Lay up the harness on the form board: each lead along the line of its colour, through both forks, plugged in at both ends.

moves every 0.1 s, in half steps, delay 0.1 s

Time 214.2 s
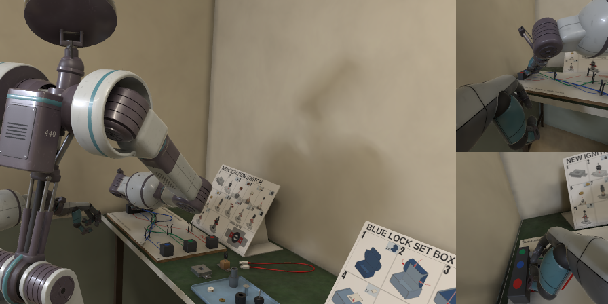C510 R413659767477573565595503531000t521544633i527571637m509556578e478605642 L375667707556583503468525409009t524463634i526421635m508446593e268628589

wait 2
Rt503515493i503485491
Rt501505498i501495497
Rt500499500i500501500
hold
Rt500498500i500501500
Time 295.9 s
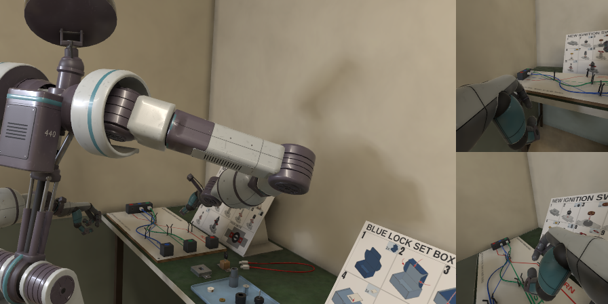C510 R474633686432568529527486595009t525537633i526579636m509555593e551558554 L376667707556583503468525409010t524463634i526421636m509446593e262623594

R572478419505484522500
R575482422503484518500
R581490424502486514500
R584498427499486509500
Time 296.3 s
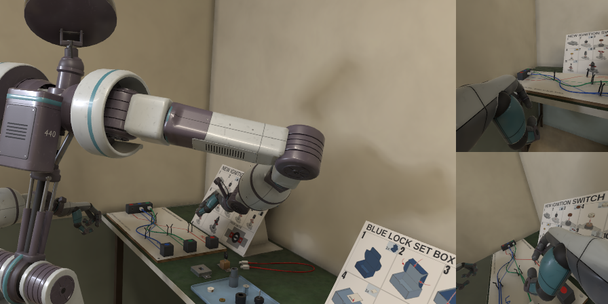C510 R487628671423559525520486597009t525537633i526579636m509555593e552544539 L376667707556583503468525409010t524463634i526421636m509446593e262623594

R585508429498488505500
R587516434497490499500
R589526440497490493500
R591532448495492489500
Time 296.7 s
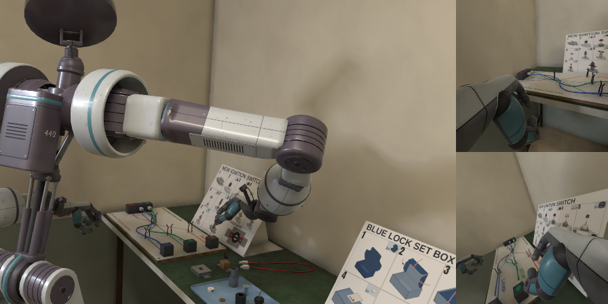C510 R508632655423561518512486598009t525537633i526579636m509555593e550540529 L376667707556583503468525409010t524463634i526421636m509446593e262623594

R589542453496496485500
R586548457496498480500
R582552458493498479500
R577556462493498479500
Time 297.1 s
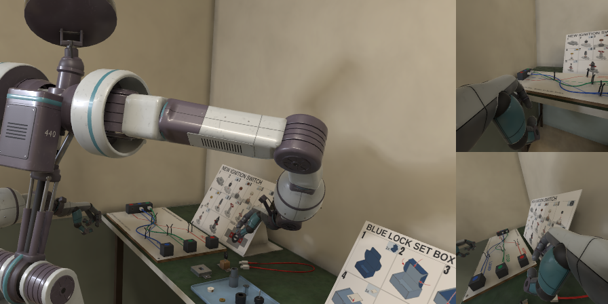C510 R524642646430570515510488599009t525537633i526579636m509555593e549539525 L376667707556583503468525409010t524463634i526421636m509446593e262623594

R570560465495500478500
R552562469496500480500
R535562474496500485500
R515554485496500491500
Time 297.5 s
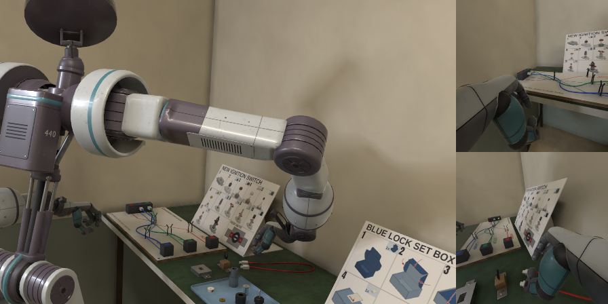C510 R537655639440579513508490599009t525537633i526579636m509555593e549541527 L376667707556583503468525409010t524463634i526421636m509446593e262623594

R501540491
R495522498
R497508499499500498500
hold
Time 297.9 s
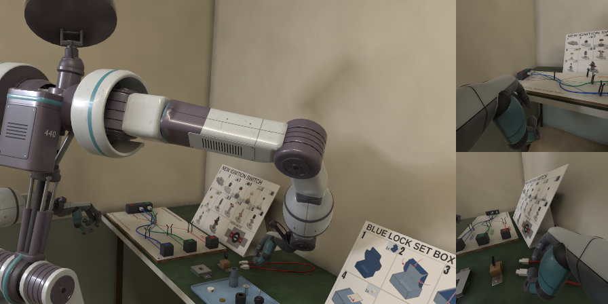C510 R537661638442580512508491599009t525537633i526579636m509555593e550543529 L376667707556583503468525409010t524463634i526421636m509446593e262623594

hold
hold
hold
R491510499
R484522498500498500500
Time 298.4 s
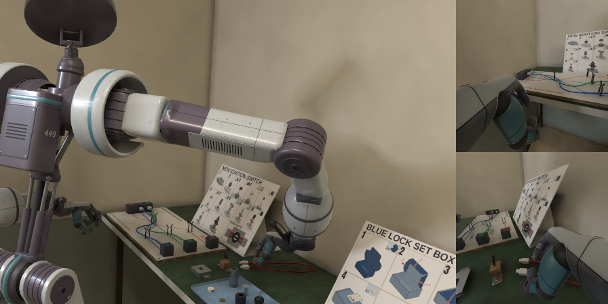C510 R537661638442580512508491599009t525537633i526579636m509555593e550543529 L376667707556583503468525409010t524463634i526421636m509446593e262623594

R482528499
R485526500
R484522498
R487518499
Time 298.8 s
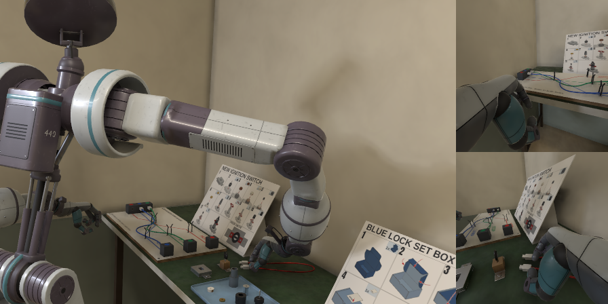C510 R532667638442580511507491599009t525537633i526579636m509555593e550545532 L376667707556583503468525409010t524463634i526421636m509446593e262623594

R491510499
hold
Rt499499500
hold
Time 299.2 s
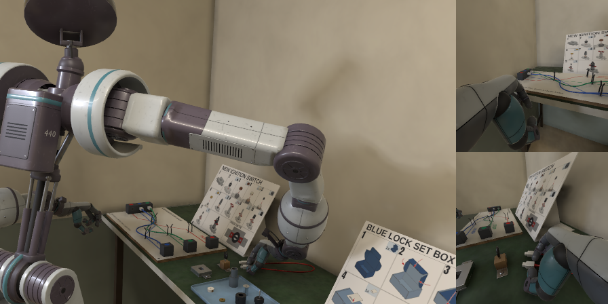C510 R531668638442580511507491599009t524537633i526579636m509555593e550546532 L376667707556583503468525409010t524463634i526421636m509446593e262623594

hold
Ri500500499
Rt499501500i500498499
Rt499504500i500495500
hold
Rt500504500i501495500
Ri501495500
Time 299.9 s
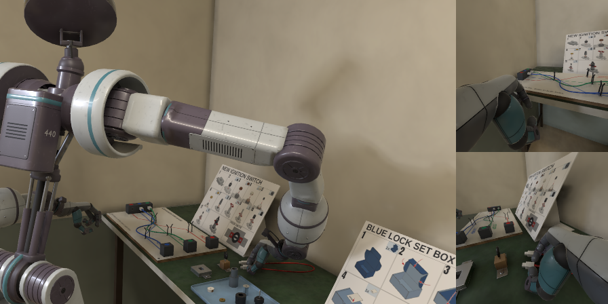C510 R531668638442581511507491599003t524541633i527574636m509555593e550546532 L376667707556583503468525409010t524463634i526421636m509446593e262623594

Rt500502500i501495500
Rt500499500i500499499
Rt500502499i500498498m500500498
Rt501504498i501496497m500499496
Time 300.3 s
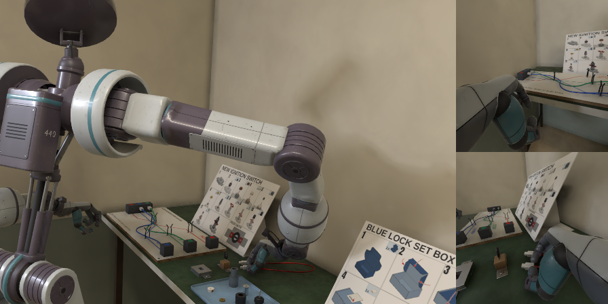C510 R531668638442580511507491599001t524542633i527572635m509555591e550546532 L376667707556583503468525409010t524463634i526421636m509446593e262623594

Rt500502499i500498499
Rt500502499i500497499m500500496
Rm500500496
Rt500503499m500500496
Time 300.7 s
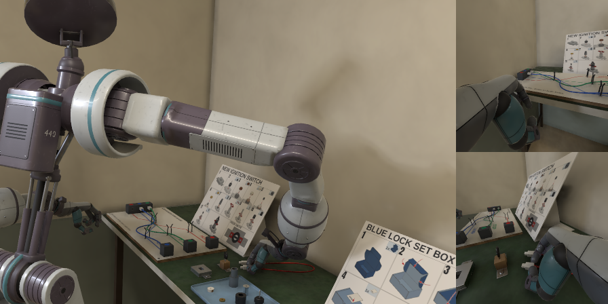C510 R531668638442580511507491599001t524542633i527572635m509554586e550546532 L376667707556583503468525409010t524463634i526421636m509446593e262623594

Rm500500496
hold
hold
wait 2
R500488500t501505498i501495498m500501499
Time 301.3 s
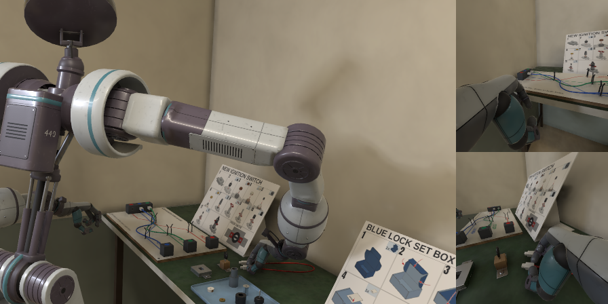C510 R531668638442580511507491599001t524542633i527572635m509554583e550546532 L376667707556583503468525409010t524463634i526421636m509446593e262623594

R500476500t501507498i501494498m500501498
R500468500m500501497
R499464498t501507497i501493497
R500456500t501507497m500500498
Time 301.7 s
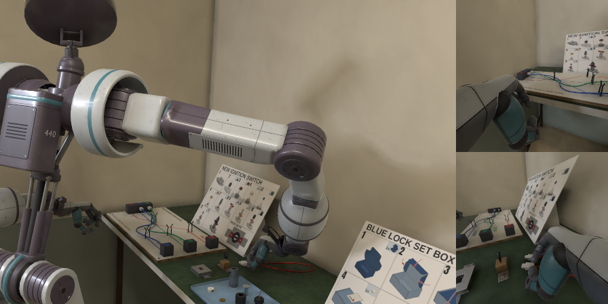C510 R531662638442581511507491599001t524542633i527571636m509556580e550543528 L376667707556583503468525409010t524463634i526421636m509446593e262623594

R502448499
R501436502504504505500
R504426505508510508500
R507422506512516512500t501508496
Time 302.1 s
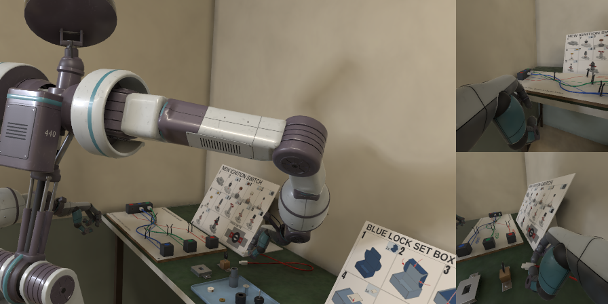C510 R531651638441579514510489599001t524542633i527571636m509555579e547539519 L376667707556583503468525409010t524463634i526421636m509446593e262623594

R508422508513522516500t501507497
R508426508515526515500t501509496i501492496
R507430510516528517500t502510495i502490495
R507432510516528517500t502512494i502489494e479498450 Le501500502
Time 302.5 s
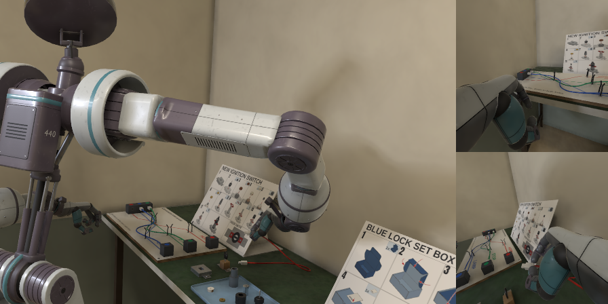C510 R533632641437569535530481593001t524542633i527571636m509555579e543535509 L376667707556583503468525409010t524463634i526421636m509446593e262623594

R507434510518528516500t502513494i502487494
R509432511521532517500i502488494m500501499
R506436508518532516500t502510495i502490495
R504438509515530515500t502512494i502489494
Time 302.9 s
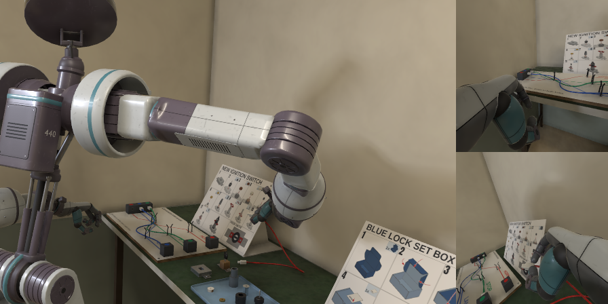C510 R535619644439558554549475583001t524542633i527571636m509556578e538536498 L376667707556583503468525409010t524463634i526421636m509446593e262623594

R504434509514530513500t503514493i503487493
R504426509513530514500t502516492i503486492
R501416508510528513500
R498408505507524512500t502516492i502485491
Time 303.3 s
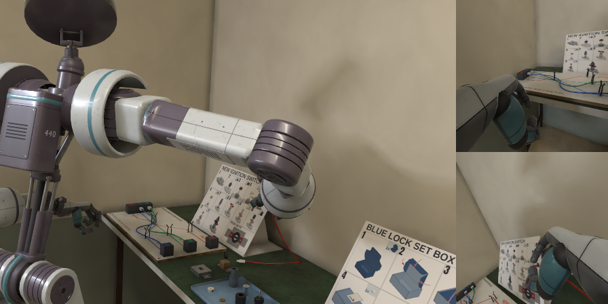C510 R536601647448545573571474566001t524543633i528571636m509556578e529543486 L376667707556583503468525409010t524463634i526421636m509446593e262623594

R495402504503520512500
R495400504500514511500
R494400502498510510500
R494404502495506509500
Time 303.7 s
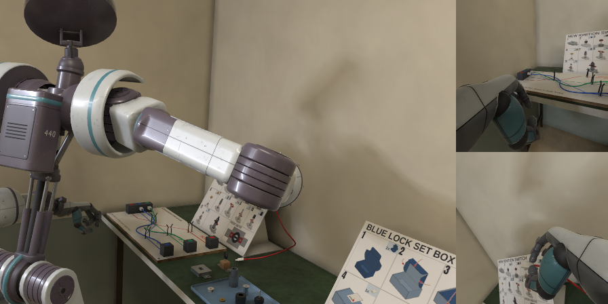C510 R535579648453541579580481557000t524543633i531570636m509556578e522550479 L376667707556583503468525409010t524463634i526421636m509446593e262623594

R494406501494502507500
R492406501492500506500
R491408499490498507500e506446498
R491412499490494507500e505466502 Le505504496
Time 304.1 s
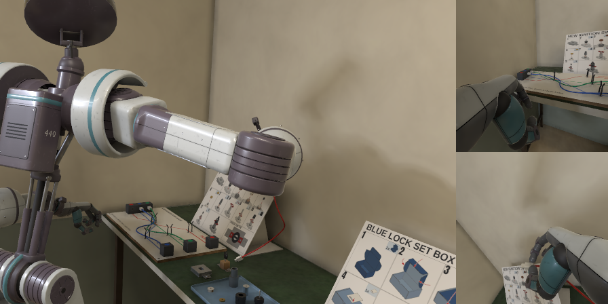C510 R533559648452543576581489558000t524543633i531570636m509556578e523539478 L376667707556583503468525409010t524463634i526421636m509446593e262623594

R493414499489492509500e508484508
R492418497487490510500e512496517
R490416498488490507500t503516492i499485491e516500517
R488422498486490508500e521500524
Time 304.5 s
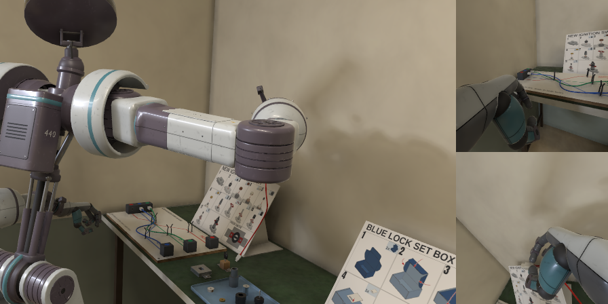C510 R531543647445546570578498563000t524543633i531570636m509556578e525537480 L376667707556583503468525409010t524463634i526421636m509446593e262624594

R489422496487488510500
R490432498485488511500
R491428495487488510500
R492444497489490509500
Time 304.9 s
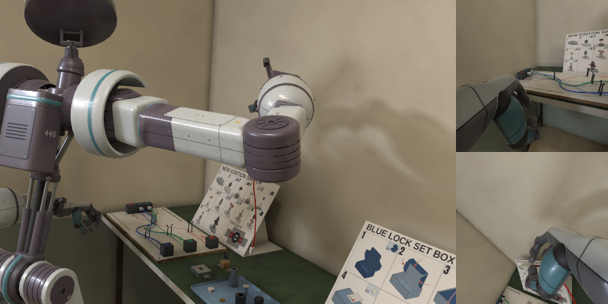C510 R528526645436548560572511568000t525544634i533570636m509556578e530535487 L376667707556583503468525409010t524463634i526421636m509446593e262624594

R496460500492492508500
R497476499495494504500t504516492i498484490
Rt504515492
Rt504511494i498488493
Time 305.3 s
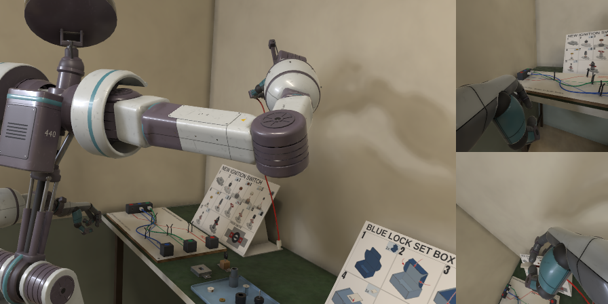C510 R527519645431548554568517571000t524543634i528571637m509556578e533534490 L376667707556583503468525409010t524463634i526421636m509446593e262624594

Rt503509495i502493496
hold
hold
hold
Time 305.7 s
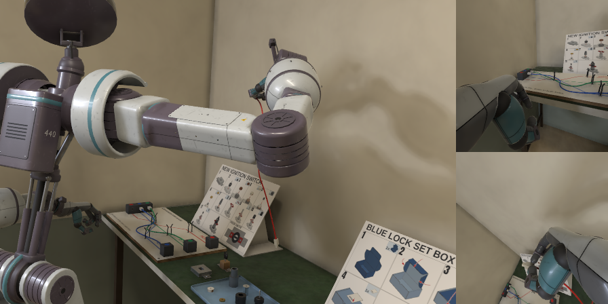C510 R527519645431548554568517571001t526542634i528571637m509556578e533534490 L376667707556583503468525409010t524463634i526421636m509446593e262624594

hold
hold
hold
hold
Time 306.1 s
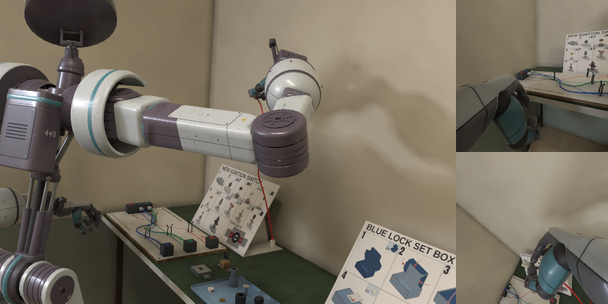C510 R527519645431548554568517571001t526542634i528571637m509556578e533534490 L376667707556583503468525409010t524463634i526421636m509446593e262624594

hold
hold
hold
hold
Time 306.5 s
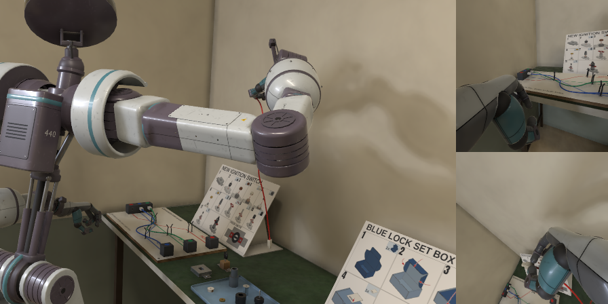C510 R527519645431548554568517571001t526542634i528571637m509556578e533534490 L376667707556583503468525409010t524463634i526421636m509446593e262624594

hold
hold
hold
hold
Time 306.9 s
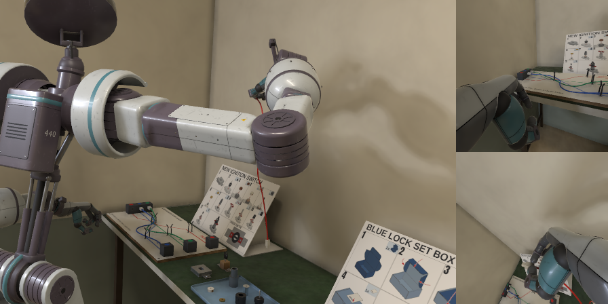C510 R527519645431548554568517571001t526542634i528571637m509556578e533534490 L376667707556583503468525409010t524463634i526421636m509446593e262624594

hold
Rt501508496
hold
hold
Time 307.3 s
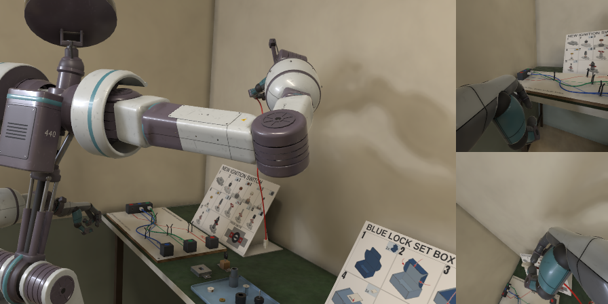C510 R527519645431548554568517571001t526542634i528571637m509556578e533534490 L376667707556583503468525409010t524463634i526421636m509446593e262624594

hold
hold
hold
hold
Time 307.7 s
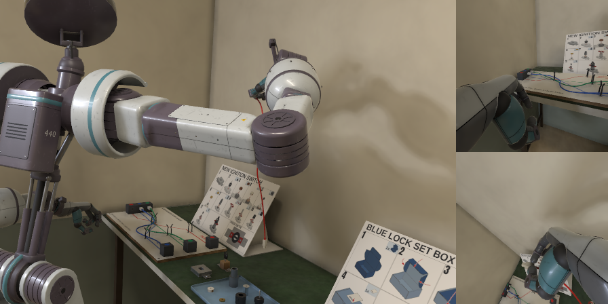C510 R527519645431548554568517571001t526542634i528571637m509556578e533534490 L376667707556583503468525409010t524463634i526421636m509446593e262624594

hold
hold
hold
hold
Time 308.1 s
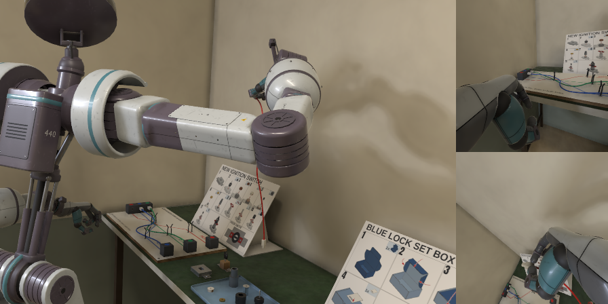C510 R527519645431548554568517571001t526542634i528571637m509556578e533534490 L376667707556583503468525409010t524463634i526421636m509446593e262624594

hold
hold
hold
hold
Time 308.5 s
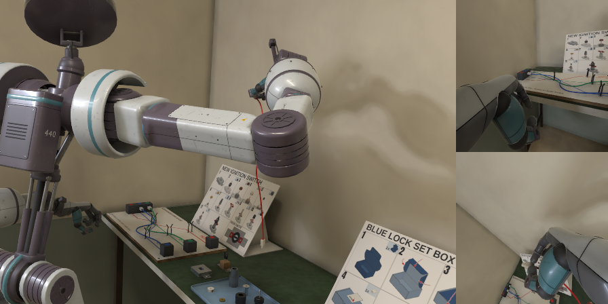C510 R527519645431548554568517571001t526542634i528571637m509556578e533534490 L376667707556583503468525409010t524463634i526421636m509446593e262624594

hold
hold
hold
R494500507498502501500
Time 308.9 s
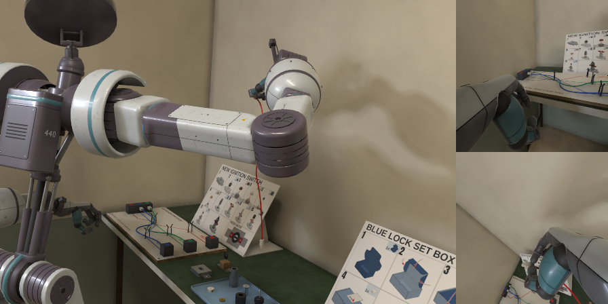C510 R527519645431548554568517571001t526542634i528571637m509556578e533534490 L376667707556583503468525409010t524463634i526421636m509446593e262624594

R487498514497502499500
R477498523497502497500
R470496531496504495500
R464496537496506495500
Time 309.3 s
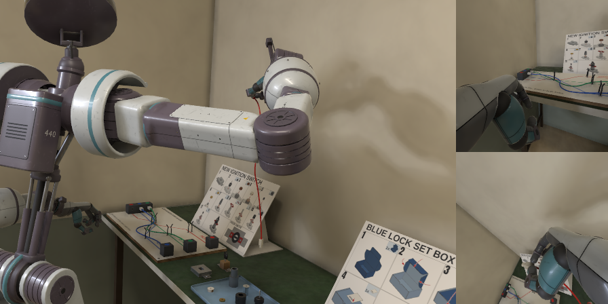C510 R523519649433551554570518570001t526542634i528571637m509556578e536532494 L376667707556583503468525409010t524463634i526421636m509446593e262624594

R461496541494506496500
R458498544494508496500
R454500550496508495500
R445500559496510495500
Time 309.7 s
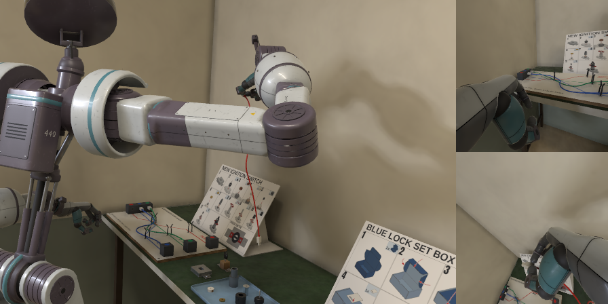C510 R514518659437555556574518565001t526542634i528571637m509556578e542529505 L376667707556583503468525409010t524463634i526421636m509446593e262624594

R440500567493512494500
R435500576494512492500t501509496i501491495
R431502582494514492500t501510495i501490494e537470626
R433504581495514493500t501512494i502489493e529466627
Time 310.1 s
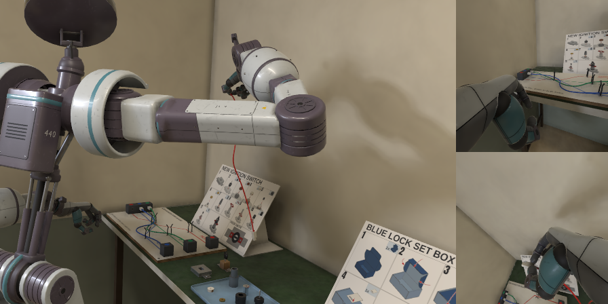C510 R501519675445560558580518557001t526542634i527571636m509556578e550525529 L376667707556583503468525409010t524463634i526421636m509446593e262624594

R437500575497514493500t501514493i502487492e519462625
R446502567497512493500t502515493i503486492e511470617
R453500557499512492500t502517492i503485491e505474607
R460502550499510494500t502515493i503486492
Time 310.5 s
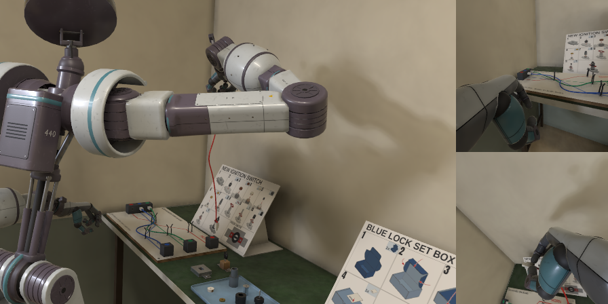C510 R489519690454564562586515549001t525542634i527571636m509556578e553518554 L376667707556583503468525409010t524463634i526421636m509446593e262624594

R465500545500510496500t502516492i503485491
R470498541500508496500t502515492i503486491
R473500538498508496500t501511494i502490494
R478500529498506496500t501508496i502492496
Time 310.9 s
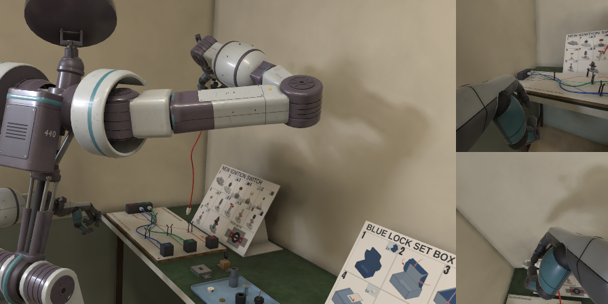C510 R483519699459565564589512544001t525542634i527571636m509556578e552514570 L376667707556583503468525409010t524463634i526421636m509446593e262624594

R483500522500504496500
R492500512
R495500504
R500500500500502500500
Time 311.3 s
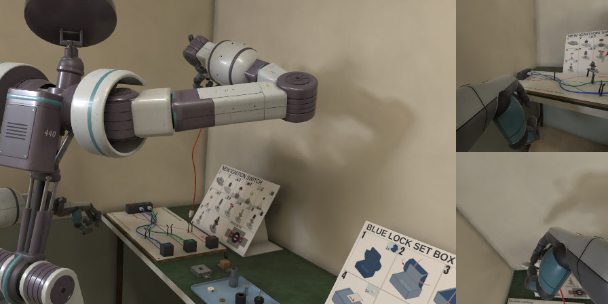C510 R481519703463566565590510541001t525542634i528571636m509556578e551513576 L376667707556583503468525409010t524463634i526421636m509446593e262624594

hold
hold
hold
hold
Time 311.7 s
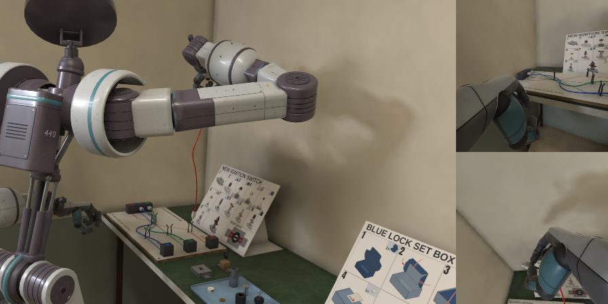C510 R481519703463566565591510541001t525542634i528571636m509556578e551513576 L376667707556583503468525409010t524463634i526421636m509446593e262624594

hold
hold
hold
hold
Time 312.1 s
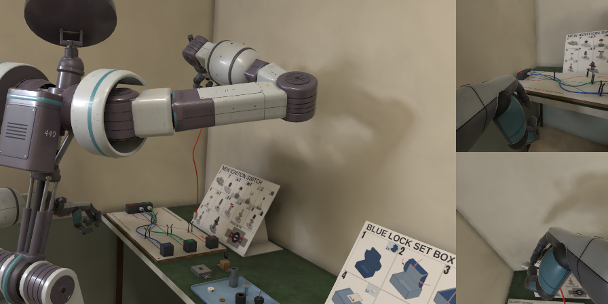C510 R481519703463566565591510541001t525542634i528571636m509556578e551513576 L376667707556583503468525409010t524463634i526421636m509446593e262624594

hold
hold
hold
hold
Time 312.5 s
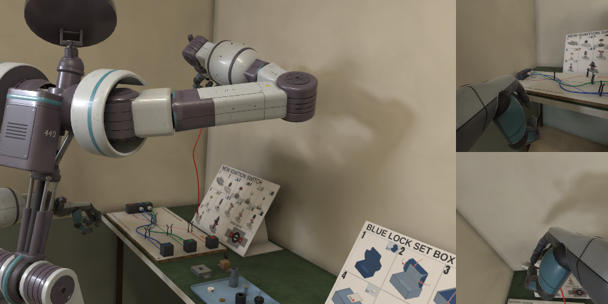C510 R481519703463566565591510541001t525542634i528571636m509556578e551513576 L376667707556583503468525409010t524463634i526421636m509446593e262624594

hold
hold
hold
hold
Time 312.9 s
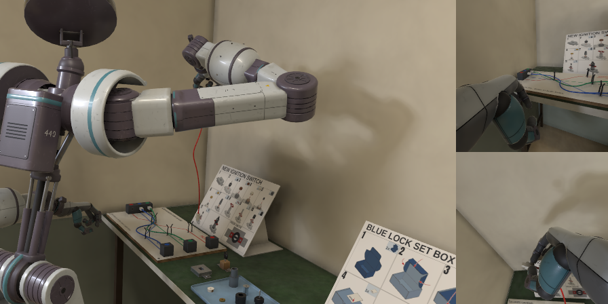C510 R481519703463566565591510541001t525542634i528571636m509556578e551513576 L376667707556583503468525409010t524463634i526421636m509446593e262624594

hold
hold
hold
hold
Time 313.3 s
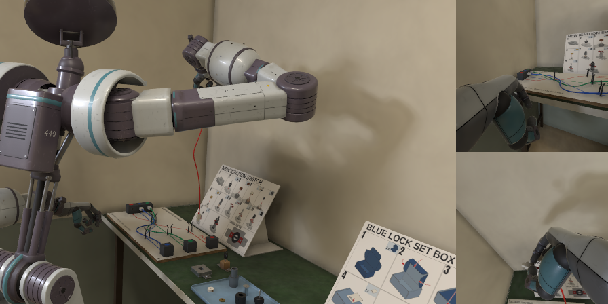C510 R481519703463566565591510541001t525542634i528571636m509556578e551513576 L376667707556583503468525409010t524463634i526421636m509446593e262624594

hold
hold
hold
hold
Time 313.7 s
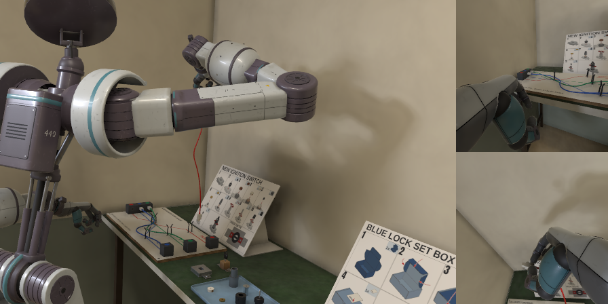C510 R481519703463566565591510541001t525542634i528571636m509556578e551513576 L376667707556583503468525409010t524463634i526421636m509446593e262624594

hold
hold
hold
hold
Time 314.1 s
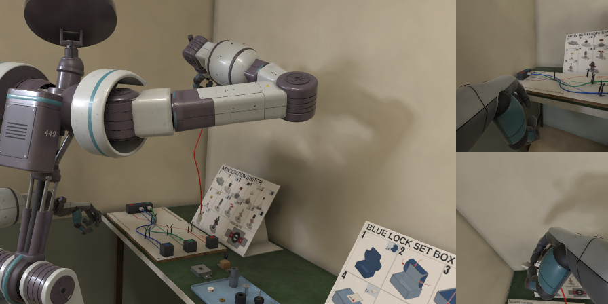C510 R481519703463566565591510541001t525542634i528571636m509556578e551513576 L376667707556583503468525409010t524463634i526421636m509446593e262624594

hold
hold
hold
hold
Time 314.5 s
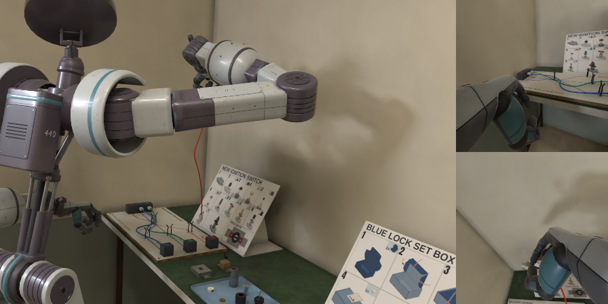C510 R481519703463566565591510541001t525542634i528571636m509556578e551513576 L376667707556583503468525409010t524463634i526421636m509446593e262624594

hold
hold
hold
hold
